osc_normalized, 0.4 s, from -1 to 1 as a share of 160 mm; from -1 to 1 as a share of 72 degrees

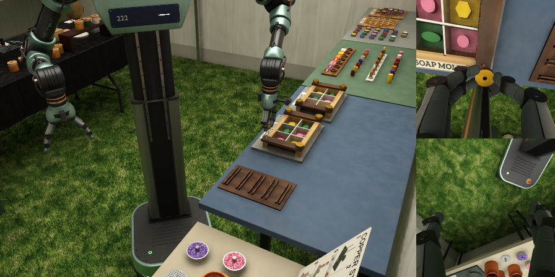R 269 -309 192, 0 0 -100, -38 92 0, 126, tips 0 -75 146, 12 74 147, -12 74 147. L 215 416 120, -1 0 -100, 81 -59 -1, 19, tips 0 19 145, 12 -16 145, -12 -19 146. Base. Camera 1404 -9 881, -83 13 -55, 18 98 -4

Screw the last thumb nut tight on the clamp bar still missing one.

[0.000, 0.000, 0.000, 0.000, 0.000, 0.000, -1.00, 0.000, 0.000, 0.000, 0.000, 0.000, 0.000, 0.000, 0.000, 0.000, -0.016, 0.008, -0.099, 0.001, -0.009, -0.052, 0.93, 0.000, 0.000, 0.000, 0.000, 0.000, 0.000, 0.000, 0.000, 0.000, 0.000, 0.000, 0.000]
